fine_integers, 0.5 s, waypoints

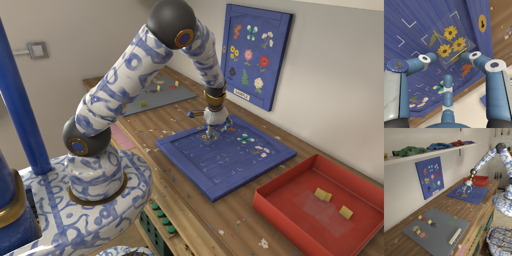R 541 54 59, 31 24 -92, 82 42 39, 44, tips 0 -30 146, 26 15 146, -26 15 147. Base. Camera -36 -562 593, 51 68 -53, 81 -58 3
54118,5396,5923,15229,25186,5597,4424,0,-3026,14608,2612,1540,14634,-2582,1482,14669,0,0,0

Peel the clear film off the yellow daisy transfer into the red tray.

53648,6648,4930,12890,30629,7540,4441,0,-3024,14612,2623,1539,14629,-2534,1488,14678,0,7,2
